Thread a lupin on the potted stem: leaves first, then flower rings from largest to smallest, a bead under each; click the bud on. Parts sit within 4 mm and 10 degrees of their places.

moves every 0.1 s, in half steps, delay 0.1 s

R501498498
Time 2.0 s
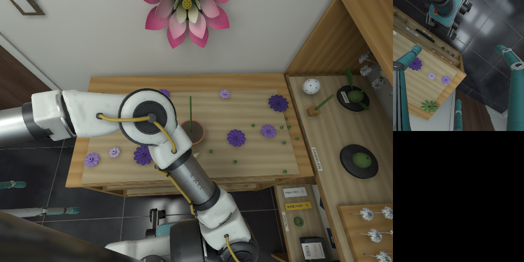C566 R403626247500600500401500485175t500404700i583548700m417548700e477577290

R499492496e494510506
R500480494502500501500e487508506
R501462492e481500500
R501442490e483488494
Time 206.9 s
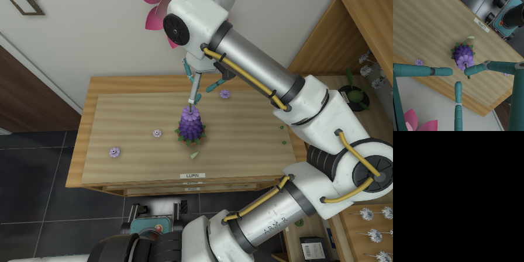C566 R511621333499600500401499485025t500481668i516510668m483510667e567576266

R636532484e555566443
R633546486e551570441
R629556486
R625568487
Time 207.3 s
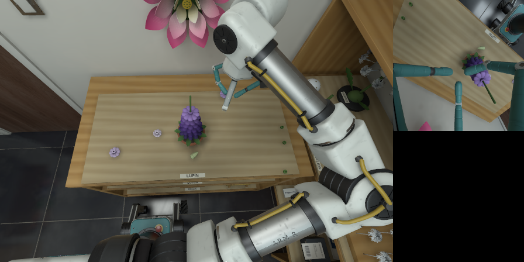C566 R533627332499600500401499485025t500481668i516510668m483510667e575587257

R621576486
R616582486
R612586487
R609590488
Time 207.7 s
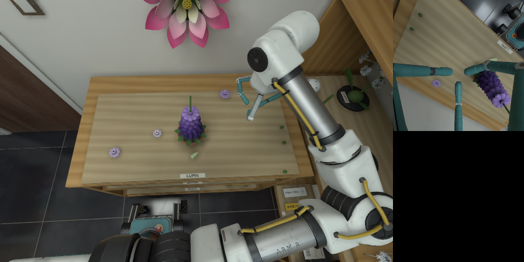C566 R552641330499600500401499485025t500481668i516510668m483510667e581599248

R607594489
R605596489
R603598488
R601600488
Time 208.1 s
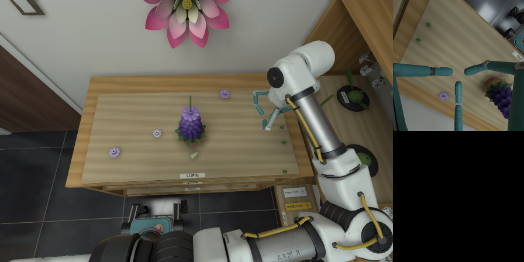C566 R570656329499600499401499485025t500481668i516510668m483510667e584608241

R601600488
R599602489
R599602489
R597604488
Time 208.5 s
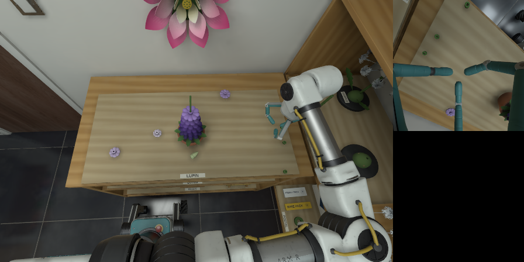C566 R586673327499600499401499485025t500481668i516510668m483510667e585613236

R594604489
R590600490
R582592489
R568574493
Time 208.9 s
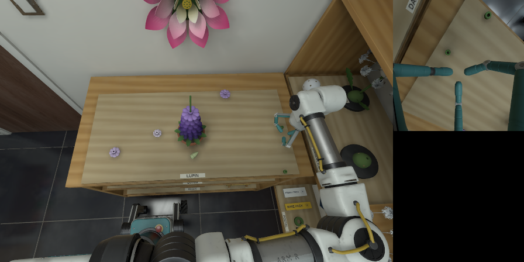C566 R600688327499600499401499485025t500481668i516510668m483510667e585615235

R551556494
R529532495
hold
hold
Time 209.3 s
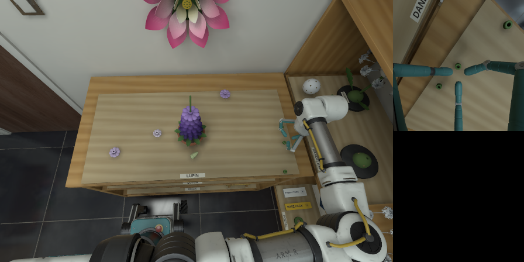C566 R608698326499600499401499485025t500481668i516510668m483510667e585615236

R499498497
hold
hold
R496510499
R496524499
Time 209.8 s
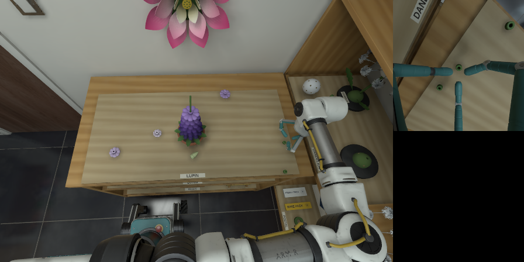C566 R609698326500600500401500485025t500481668i516510668m483510667e585615236

R494542498
R496550499
R496550499
R497542497
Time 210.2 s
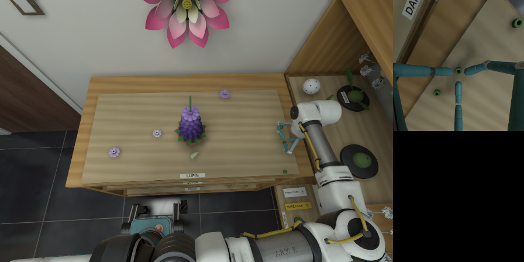C566 R608706326500600499401500485025t500481668i516510668m483510667e585615238

R497526497
hold
hold
Rt500499500
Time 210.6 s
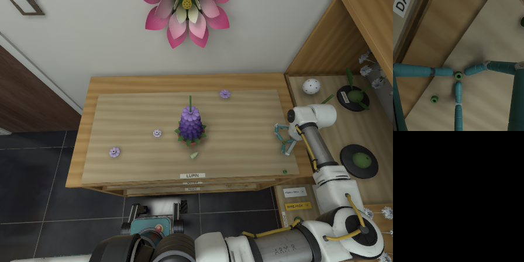C566 R608709326500600500401500485025t500481667i516510668m483510667e585616238

hold
Rt500499501
Rt500504501i496497500m504498500
hold
Ri496498500m504498500
Rt500504501i495498500m504497500
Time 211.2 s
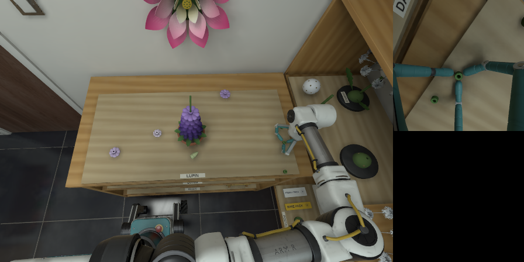C566 R608709326500600500401500485018t500484667i513507667m487508667e585616238

Rt500504501i496498500m504497500
Rt500504501i496497500m504497500
Rt500501500i499499499m502499499
Rt500501499i498499498m502499498
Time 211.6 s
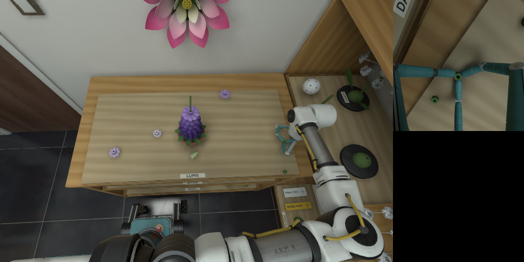C566 R608709326500600500401500485012t500487667i510506668m489506668e585616238

R496494499500500500500
R496478499
R490452499
R482422498
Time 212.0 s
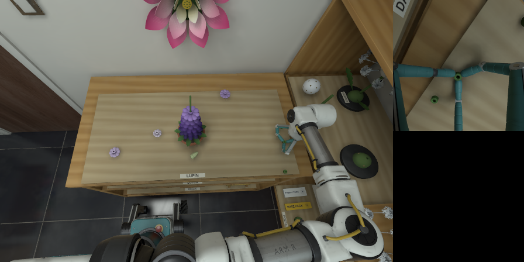C566 R608708326500600500401500485012t500486667i510506667m489506667e585616238

R462398500
R442384502
R425376504
R412374504
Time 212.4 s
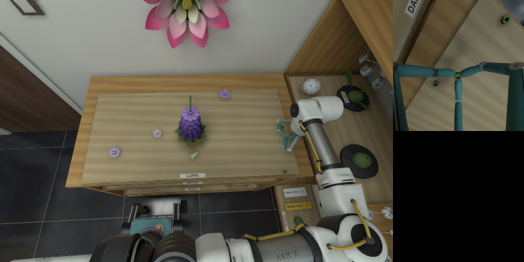C566 R604695327500600500401500485012t500486667i510506667m489506667e585615235

R406376504
R402380503
R399382506
R397384505
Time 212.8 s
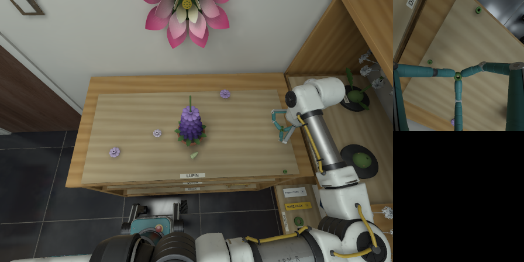C566 R587673328500600500401500485012t500486667i510506667m489506667e585613236

R394386507
R391392505
R386396506
R382402507
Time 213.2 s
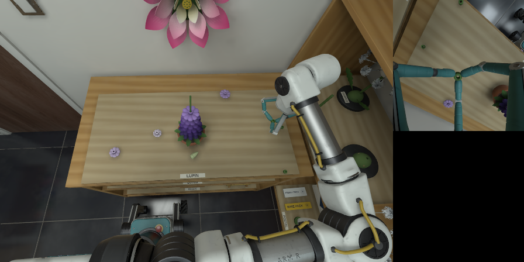C566 R571656329500600500401501485012t500486667i510506667m489506667e584609242

R375406507
R373412508
R368416509e474432552
R367422508
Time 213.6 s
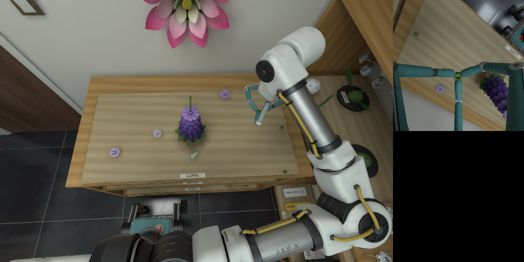C566 R551641330501600500401501485012t500486667i510506667m489506667e580601252

R365424507
R363428507
R360436508e456436563
R360440510e449434563
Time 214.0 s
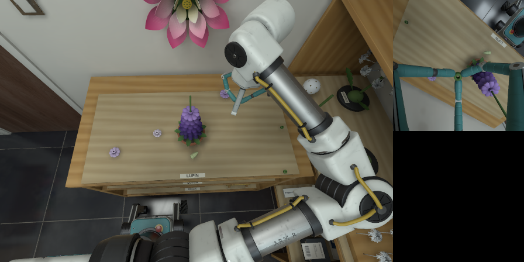C566 R529629332501600500401501485012t500486667i510506667m489506667e574589261

R360442508e445436562
R365448507e442438559
R382456507
R404466504
